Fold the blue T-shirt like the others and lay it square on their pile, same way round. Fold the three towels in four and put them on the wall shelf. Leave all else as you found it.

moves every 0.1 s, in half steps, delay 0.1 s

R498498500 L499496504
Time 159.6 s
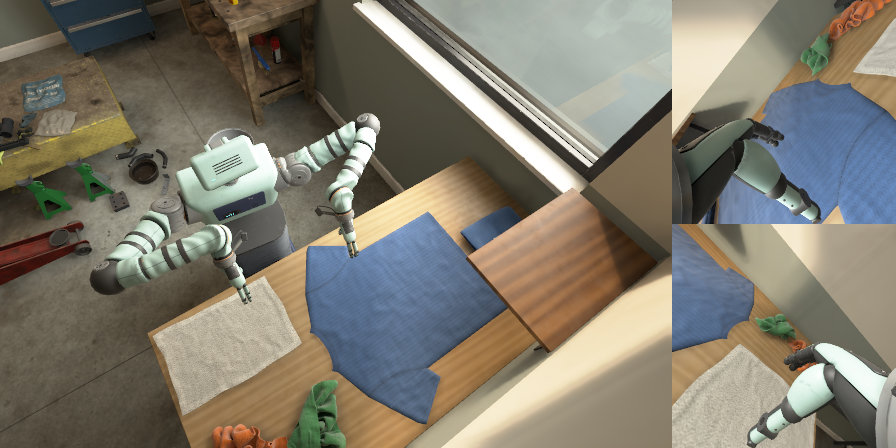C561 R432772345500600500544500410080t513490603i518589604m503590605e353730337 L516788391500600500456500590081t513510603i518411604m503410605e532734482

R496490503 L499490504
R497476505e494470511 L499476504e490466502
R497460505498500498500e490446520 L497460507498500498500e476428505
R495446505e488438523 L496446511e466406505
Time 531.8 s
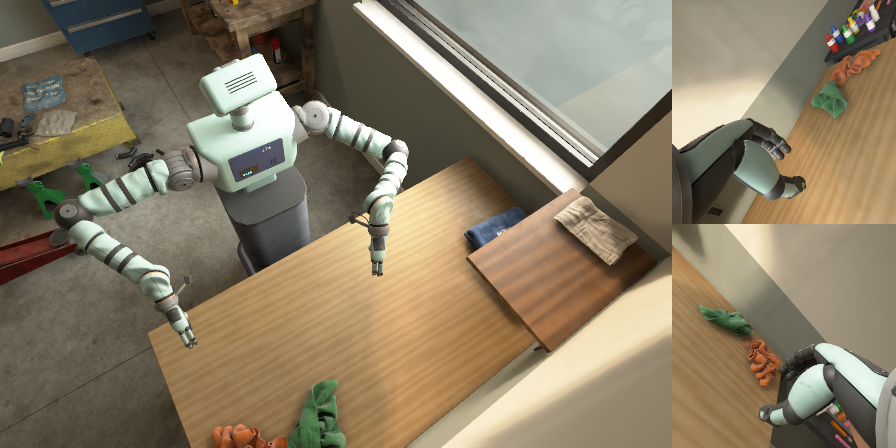C561 R397782309517594471547466418046t512510605i518569605m503569605e320721379 L535761359502599483490517598034t512484604i518438606m503437605e557741457

R500532502e504530497 L500532502e507534494
R501534504e504532497 L500534502e509536494
R499538504e502538498 L501540504e509540496
R500536502e502542498 L499538504e509540496
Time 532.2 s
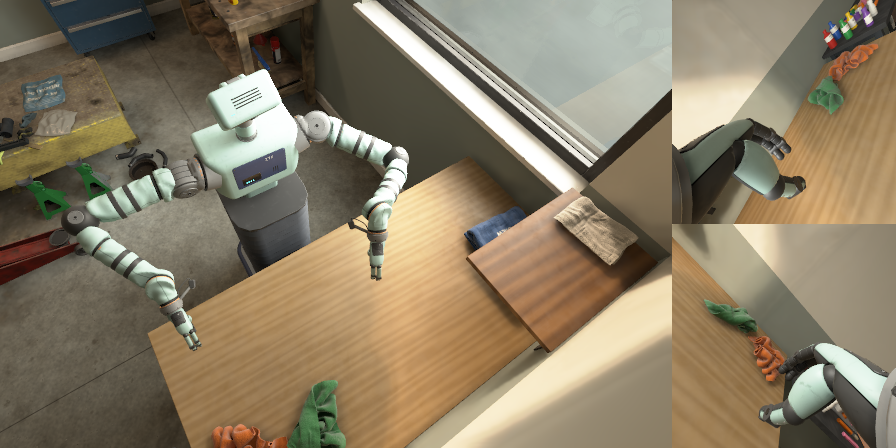C561 R397790309517594471547466418046t512510605i518569605m503569605e321728379 L535770359502599483490517598034t512484604i518438606m503437605e559749456

R501536504e500546500 L498534502e509536494
R499534504e496554503 L500534502e511536494
R498534502500500500500e493564506 L501536504e511538494
R498534502e493572507 L499534504e511536494
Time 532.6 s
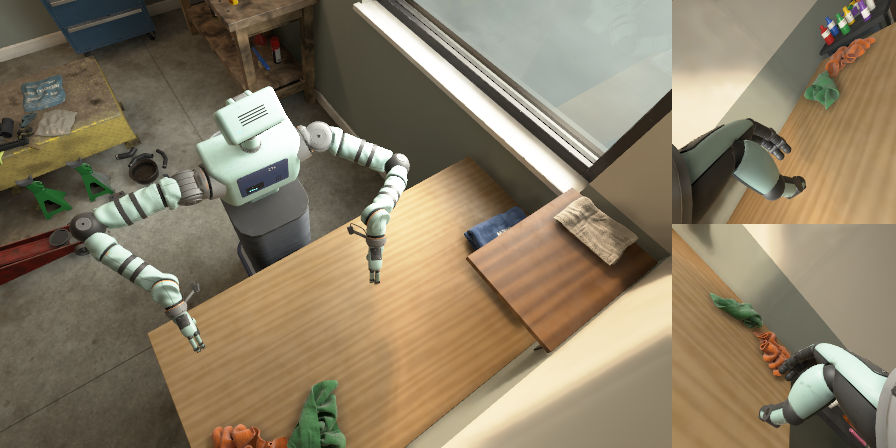C561 R397798309517594471547466418046t512510605i518569605m503569605e320739379 L535778359502599483490517598034t512484604i518438606m503437605e561757456

R498526502e492570510 L499526504e513530493
R499514504e494558511 L499516504e511522494
Re495540507 L499502504e505506497
R499496504
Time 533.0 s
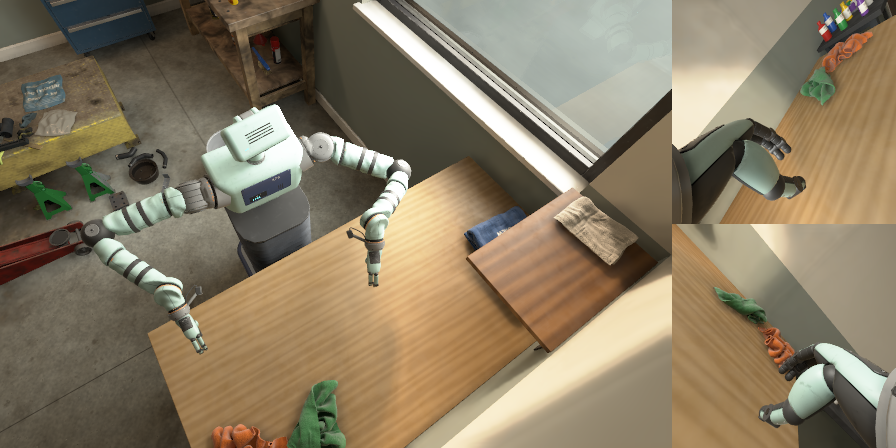C561 R397806309517594471547466418046t512510605i518569605m503569605e319753382 L535785359502599483490517598034t512484604i518438606m503437605e564764455

L499496504
hold
hold
R536496488500498500500t500501500i500498500m500499500
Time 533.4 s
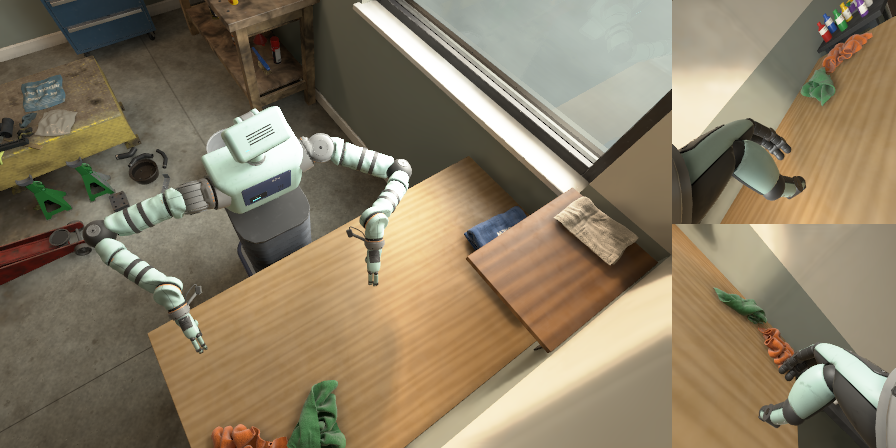C561 R397805310517594471547466418046t512510605i518569605m503569605e318755382 L535785360502598483490517598034t512484604i518438606m503437605e564763455

R573490479500496500500t500504500
R580486473500496502500t501518497i500488499m500494499
R580486473500494502500t500503500i500497500m500497500
R581486475500494500500t501515497i500489498m500493499
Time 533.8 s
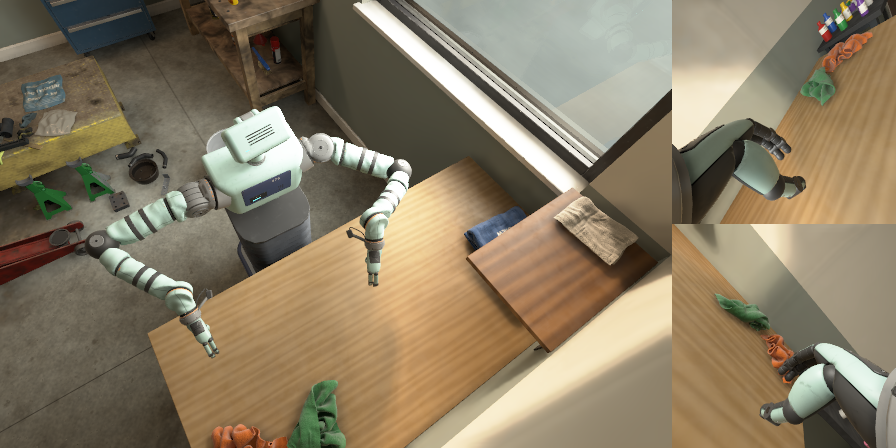C561 R409804305517594472548467419038t513515604i518565605m503567605e326754370 L535785359502599483490517598034t512484604i518438606m503437605e564763455

R583488477502494500500t500494501i500503501m500500501
R585488476502494500500
R585488476500494500500i500506501
R585486474500494500500
